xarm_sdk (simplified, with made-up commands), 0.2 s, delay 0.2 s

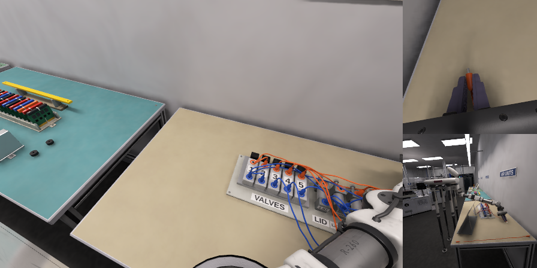R 859 -576 23, 22 -66 -72, -95 -31 0, 10. Base. Camera 247 32 593, 67 29 -69, 39 -92 0
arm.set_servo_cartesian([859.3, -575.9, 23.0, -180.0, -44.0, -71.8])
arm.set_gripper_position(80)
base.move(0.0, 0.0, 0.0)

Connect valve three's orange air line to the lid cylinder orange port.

arm.set_servo_cartesian([858.5, -551.8, 112.8, -179.9, -36.5, -70.0])
arm.set_gripper_position(2)
base.move(-0.1, 0.0, 0.0)
